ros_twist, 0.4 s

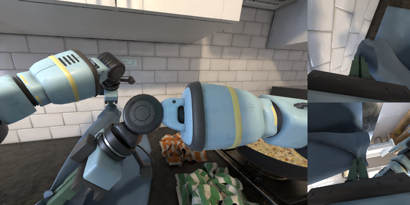R 380 167 1072, -26 73 -64, -94 -33 1, 4. L 741 203 1145, 58 30 -76, -72 -24 -65, 3. Base. Head 0 15. Camera 231 0 1285, 97 0 -26, 0 -100 0

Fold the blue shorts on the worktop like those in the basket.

right_twist: {linear: {x: -0.010, y: 0.028, z: 0.021}, angular: {x: 0.00, y: 0.00, z: 0.00}}
right_gripper: {position: 0.000}
left_twist: {linear: {x: -0.021, y: 0.057, z: 0.047}, angular: {x: 0.00, y: 0.01, z: 0.00}}
left_gripper: {position: 0.001}
cmd_vel: {linear: {x: 0.000, y: 0.000}, angular: {z: 0.000}}
head: {pan: 0.00, tilt: 0.00}
